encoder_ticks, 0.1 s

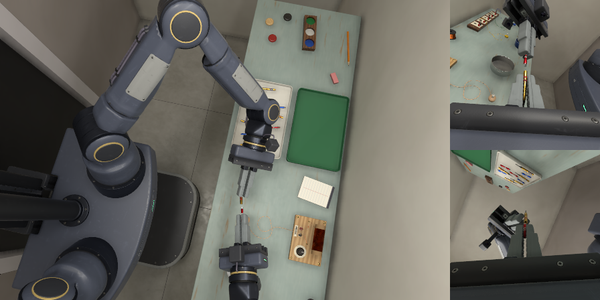R joints 6 52 20 98 47 50 -157, 441 77 193, -19 92 -34, -82 -34 -46, 4. L joints 40 42 22 102 37 67 66, 430 148 180, -3 -96 -29, -94 -8 34, 6. Torso joints 539. Camera 395 73 982, -5 22 -98, 98 21 0
2118,2634,2277,3161,2582,2620,258,4,2505,2526,2300,3211,2463,2808,2794,6,539

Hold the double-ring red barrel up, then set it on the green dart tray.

2117,2637,2280,3166,2585,2613,254,0,2505,2526,2300,3212,2464,2807,2793,0,539
